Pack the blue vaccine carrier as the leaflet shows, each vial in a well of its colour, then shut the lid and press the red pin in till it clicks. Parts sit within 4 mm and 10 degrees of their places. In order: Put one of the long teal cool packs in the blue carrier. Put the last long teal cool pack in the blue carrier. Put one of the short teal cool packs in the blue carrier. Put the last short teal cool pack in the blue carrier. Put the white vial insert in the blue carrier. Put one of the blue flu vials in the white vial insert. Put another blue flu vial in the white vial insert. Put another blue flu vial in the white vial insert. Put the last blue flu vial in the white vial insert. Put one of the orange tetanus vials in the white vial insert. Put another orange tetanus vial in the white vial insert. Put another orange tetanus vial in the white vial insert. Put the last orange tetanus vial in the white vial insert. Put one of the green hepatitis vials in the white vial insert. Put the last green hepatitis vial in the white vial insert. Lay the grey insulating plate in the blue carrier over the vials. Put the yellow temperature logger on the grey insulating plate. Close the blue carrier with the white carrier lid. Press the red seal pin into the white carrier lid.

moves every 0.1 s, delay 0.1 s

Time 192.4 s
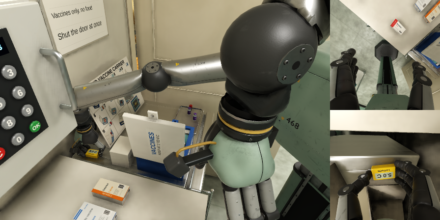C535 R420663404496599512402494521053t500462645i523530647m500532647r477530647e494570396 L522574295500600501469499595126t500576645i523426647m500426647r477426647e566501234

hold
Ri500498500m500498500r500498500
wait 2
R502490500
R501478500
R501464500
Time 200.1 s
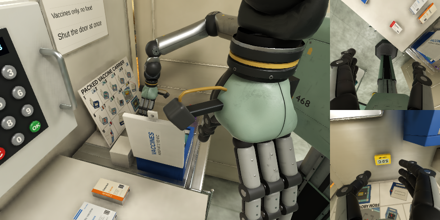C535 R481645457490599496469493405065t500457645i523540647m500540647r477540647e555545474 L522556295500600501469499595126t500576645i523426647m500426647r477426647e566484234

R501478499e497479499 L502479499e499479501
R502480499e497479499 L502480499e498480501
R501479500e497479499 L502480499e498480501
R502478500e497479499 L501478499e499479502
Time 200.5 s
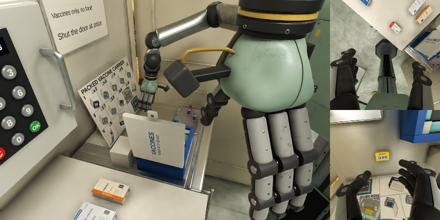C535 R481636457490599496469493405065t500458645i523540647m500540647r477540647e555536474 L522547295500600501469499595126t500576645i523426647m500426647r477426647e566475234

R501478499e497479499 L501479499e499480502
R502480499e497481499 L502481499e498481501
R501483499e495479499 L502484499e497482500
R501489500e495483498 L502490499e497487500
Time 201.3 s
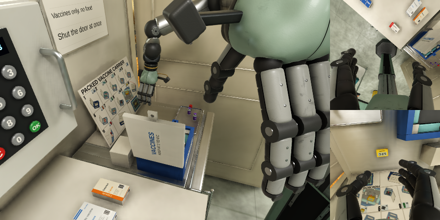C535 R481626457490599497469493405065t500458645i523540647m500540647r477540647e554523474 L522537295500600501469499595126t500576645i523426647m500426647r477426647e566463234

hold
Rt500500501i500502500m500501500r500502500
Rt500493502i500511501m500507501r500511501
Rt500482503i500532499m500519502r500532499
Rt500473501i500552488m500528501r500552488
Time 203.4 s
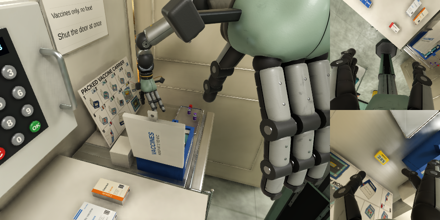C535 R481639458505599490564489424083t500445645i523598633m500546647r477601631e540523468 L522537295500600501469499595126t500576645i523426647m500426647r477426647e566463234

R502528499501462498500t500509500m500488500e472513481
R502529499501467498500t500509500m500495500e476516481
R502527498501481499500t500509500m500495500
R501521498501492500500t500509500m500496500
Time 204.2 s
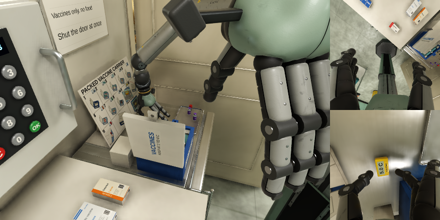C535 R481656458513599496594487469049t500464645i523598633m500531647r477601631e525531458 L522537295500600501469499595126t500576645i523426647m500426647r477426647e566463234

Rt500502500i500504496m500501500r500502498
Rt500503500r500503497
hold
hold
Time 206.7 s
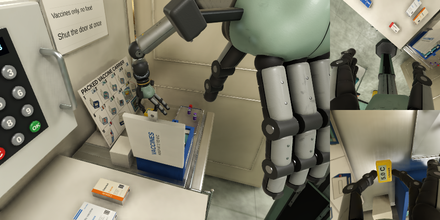C535 R482642455514599497595486471032t500473645i523595635m500523647r477594636e530526461 L522537295500600501469499595126t500576645i523426647m500426647r477426647e566463234

R520483449503501496500
R522492442503501496500e488497492
R523496442503500496500e482498487
R524496442503500496500e477501483
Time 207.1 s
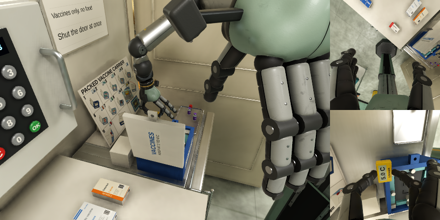C535 R490635433519598501593483469032t500473645i523594636m500523647r477594636e530523462 L522537295500600501469499595126t500576645i523426647m500426647r477426647e566463234

R525496444503501495500i500499501r500499501e475501479
R525497445502501496500
R523501450502500496500
R516509466
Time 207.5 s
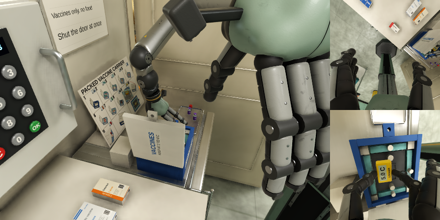C535 R500635409524597506592479468032t500473645i523594636m500523647r477594637e520524454 L522537295500600501469499595126t500576645i523426647m500426647r477426647e566463234

R508515483r500501499
R503511495
R501503500500501500500
Rr500499501
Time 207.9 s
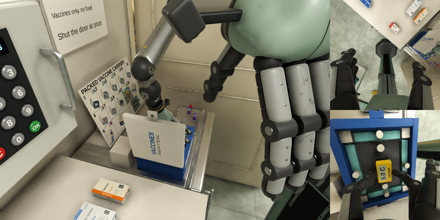C535 R502639402526596507592478467032t500473645i523593637m500523647r477594636e515527448 L522537295500600501469499595126t500576645i523426647m500426647r477426647e565463234

R501499499500500500500
hold
Rr500501499
hold
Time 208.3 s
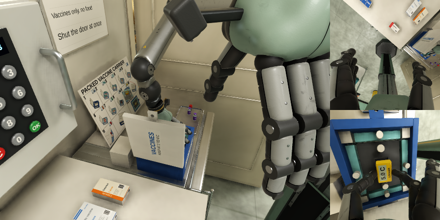C535 R502640402526596507592477467032t500473645i523593637m500523647r477593637e514527447 L522537295500600501469499595126t500576645i523426647m500426647r477426647e566463234

hold
Rr500499500
hold
hold
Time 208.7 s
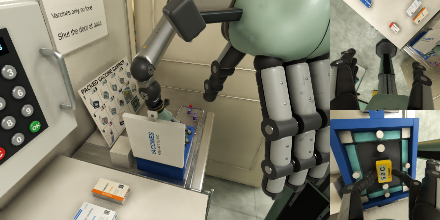C535 R502640402526596507592477467032t500473645i523593637m500523647r477593636e514527447 L522537295500600501469499595126t500576645i523426647m500426647r477426647e566463234

R503498500501499501500
R504499501503498502500
R503502501
R502505499
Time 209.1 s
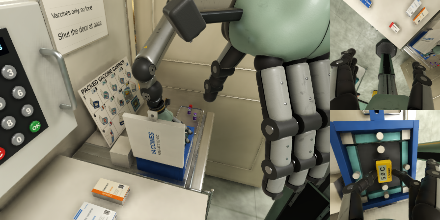C535 R503640403525596510593480468032t500473645i523593637m500523647r477593636e514527447 L522537295500600501469499595126t500576645i523426647m500426647r477426647e566463234

R502506499500499500500
R501505499
R499502499
R498500498
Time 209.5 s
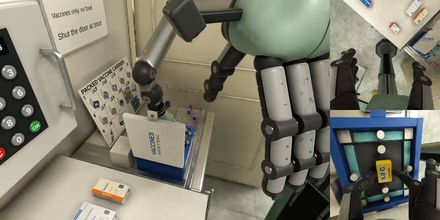C535 R503642403525596510593480469032t500473645i523593637m500523647r477593636e513529446 L522537295500600501469499595126t500576645i523426647m500426647r477426647e566463234

R499500498497500503500
R501501500494501506500
R504501502492501507500
R504501502493500507500
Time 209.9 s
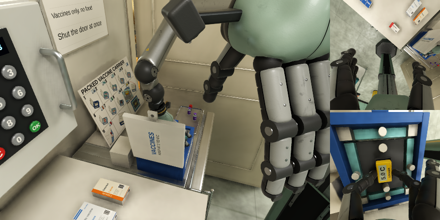C535 R502643403519598504594483469032t500473645i523593637m500523647r477593636e516528449 L522537295500600501469499595126t500576645i523426647m500426647r477426647e566463234

R503501501496499504500
R503500500
R501499499499500500500
hold
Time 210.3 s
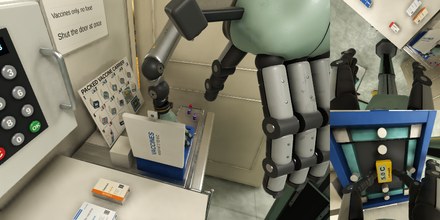C535 R503644403515599499595486471032t500473645i523593637m500523647r477593636e521528454 L522537295500600501469499595126t500576645i523426647m500426647r477426647e566463234

hold
hold
hold
hold
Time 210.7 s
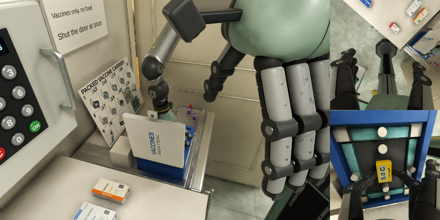C535 R503644403515599498595485471032t500473645i523593637m500523647r477593636e522528455 L522537295500600501469499595126t500576645i523426647m500426647r477426647e566463234

R501500499t500501500m500498500
Rt500499500m500499500
Rm500501500
Rt500499500
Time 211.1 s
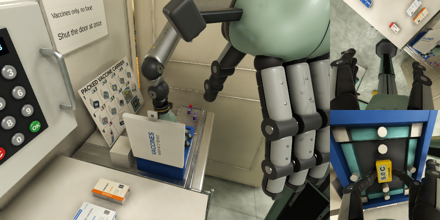C535 R503644403515599498595485471033t500472645i523593637m500523647r477593636e521528455 L522537295500600501469499595126t500576645i523426647m500426647r477426647e566463234

Rt500499500m500501500
Rt500498500m500502500
Rt500497500m500503500
Ri500502498m500504500r500502499
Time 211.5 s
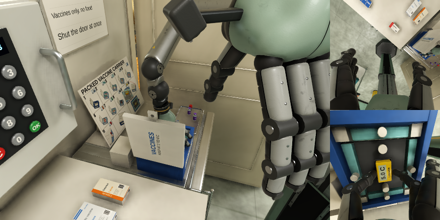C535 R503644403515599498595485471036t500471645i523593637m500525647r477593636e521528455 L522537295500600501469499595126t500576645i523426647m500426647r477426647e566463234

Rt500499500i500505496r500506496
R501492499i500507494r500507495
R501482499i500507495r500506495
R501468498499500501500i500505496r500504496
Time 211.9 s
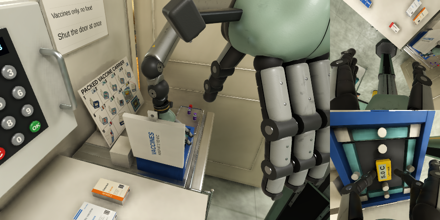C535 R503642403515599498595485471041t500470645i523598633m500528647r477599632e522528455 L522537295500600501469499595126t500576645i523426647m500426647r477426647e566463234

R500457496498500501500
R498451491494501502500r500502498
R496449485491502503500
R495448481488502504500r500501500
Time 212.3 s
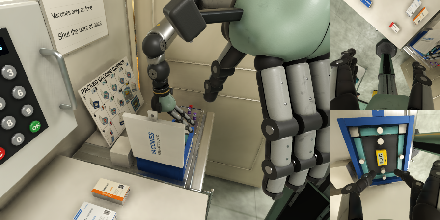C535 R502623400512599491595486471041t500470645i523602629m500528647r477602629e528523461 L522537295500600501469499595126t500576645i523426647m500426647r477426647e566463234

R493448478486502505500
R493449477485502505500
R492448476485502505500
R492448476485502504500
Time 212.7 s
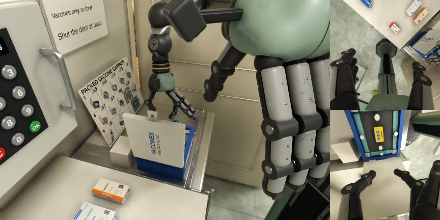C535 R498601390503596471595488470041t500470645i523602629m500528647r477603629e538519467 L522537295500600501469499595126t500576645i523426647m500426647r477426647e566463234

R493448476485502504500
R493451475485502505500
R493456475485502505500
R494473476489502504500
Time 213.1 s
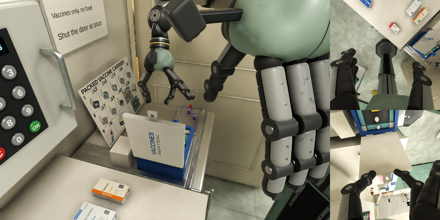C535 R494579379495587450595488470041t500470645i523602629m500528647r477603629e545517470 L522537295500600501469499595126t500576645i523426647m500426647r477426647e566463234

R497494480494501502500
R499502487
R500502495
R501500499499500500500
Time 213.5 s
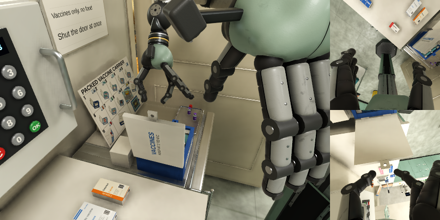C535 R492575372492582444594488469041t500470645i523602629m500528647r477603629e544517470 L522537295500600501469499595126t500576645i523426647m500426647r477426647e566463234

hold
hold
hold
hold
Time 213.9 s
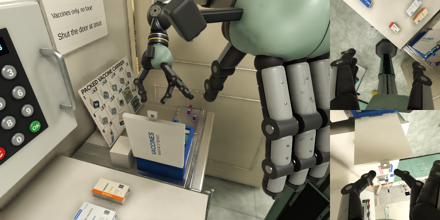C535 R492575372492582443594488470041t500470645i523602629m500528647r477603629e545517470 L522537295500600501469499595126t500576645i523426647m500426647r477426647e566463234

hold
R501504495
R502509491
R502512489
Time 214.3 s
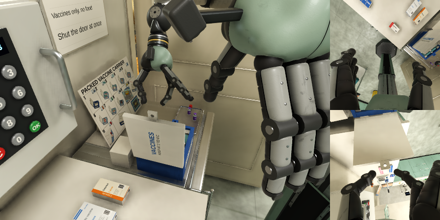C535 R492577371492582443594488470041t500470645i523602629m500528647r477603629e544517470 L522537295500600501469499595126t500576645i523426647m500426647r477426647e566463234

R501513488
R500512490500500501500
R501509492t500502500m500497500
R502504495t500505500m500494500
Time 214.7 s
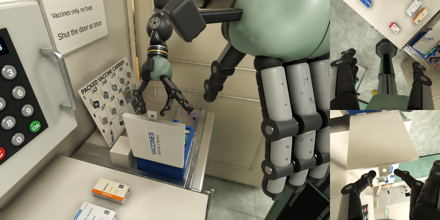C535 R491583367492582443595488470041t500470645i523602629m500528647r477603629e540518468 L522537295500600501469499595126t500576645i523426647m500426647r477426647e566463234

R502501497
Rt500505500m500494500
Rt500505500m500494500
Rt500505500m500494500
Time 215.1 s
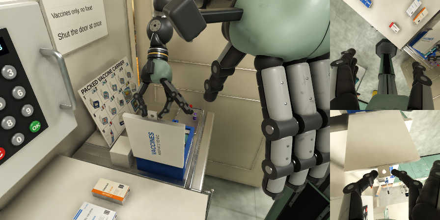C535 R491584366492582443595488470029t500475645i523602629m500522647r477603629e539518468 L522537295500600501469499595126t500576645i523426647m500426647r477426647e566463234

Rt500502500m500494500
Rm500497499
Rt500504499i500498502m500492497r500498501
Rt500506498i500494505m500491496r500495505
Rt500507498i500494505m500490497r500494505
R502499501i500494505m500491497r500494505
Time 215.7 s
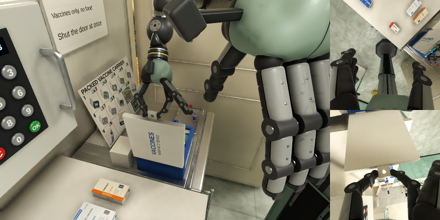C535 R491584366492582443595488470024t500476645i523600631m500518647r477600631e539518468 L522537295500600501469499595126t500576645i523426647m500426647r477426647e566463234

R502498504i500494505r500494505
R504498509i500494505r500493505
R506497515501500500500i500496503
R508497523
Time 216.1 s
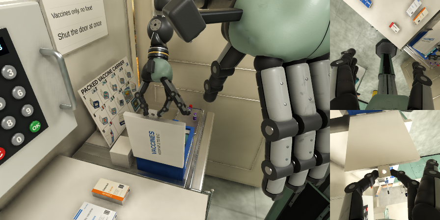C535 R492583368492582443595488470024t500477645i523593637m500519647r477593637e541518469 L522537295500600501469499595126t500576645i523426647m500426647r477426647e566463234

R510498530501499500500r500497502
R512500537
R513503543502500499500
R513508546
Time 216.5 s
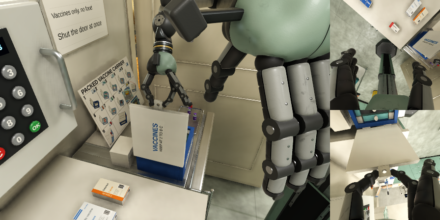C535 R496583381492582444595489470024t500478645i523591639m500519647r477588640e554519474 L522537295500600501469499595126t500576645i523426647m500426647r477426647e565463234

R513512545502500499500e535504506
R512516544e532504505
R512520542502500500500e529501504
R511524539502500500500t500503499e523499503
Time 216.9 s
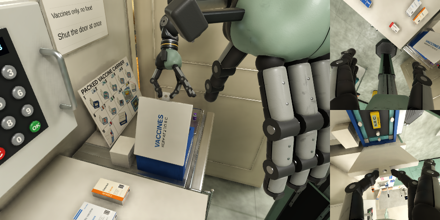C535 R502588400494583445595487470024t500478644i523591639m500520647r477588641e570520477 L522537295500600501469499595126t500576645i523426647m500426647r477426647e565463234

R511528538502500500500e519499502
R510532535502500500500e514498500
R508534531502500500500e507499500
R508538529502500500500
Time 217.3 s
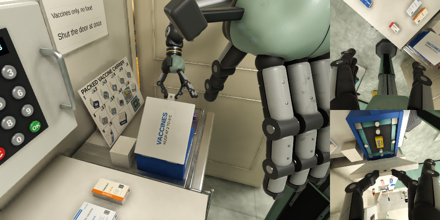C535 R508600417495585447595488471024t500479644i523591639m500520647r477588641e580519478 L522537295500600501469499595126t500576645i523426647m500426647r477426647e565463234

R507540526502500500500
R506543522502500500500
R504544517502500500500
R503541513e484506499
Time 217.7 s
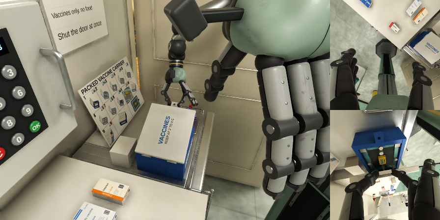C535 R512618429496586449595487471024t500479644i523591639m500520647r477587641e579519478 L522537295500600501469499595126t500576645i523426647m500426647r477426647e565463234

R502536508502500500500
R501528504m500488496
R500520502
R500514501501501501500
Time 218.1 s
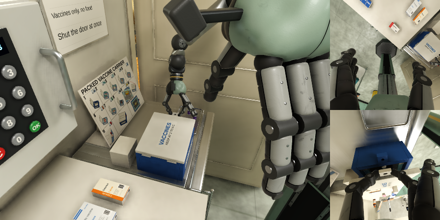C535 R513634434497587450595487471024t500479644i523591639m500520647r477587641e572521477 L522537295500600501469499595126t500576645i523426647m500426647r477426647e566463234

R500510500
R499507499
R499505499
R499503499
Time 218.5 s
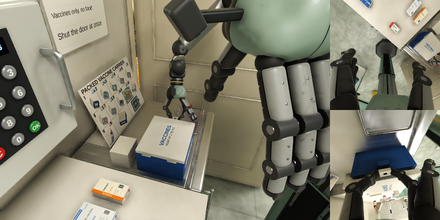C535 R513639434496587451595487470024t500478644i523591639m500520647r477587641e569521477 L522537295500600501469499595126t500576645i523426647m500426647r477426647e566463234

R499502498
R499501498e492497500
R499501499
R499501498
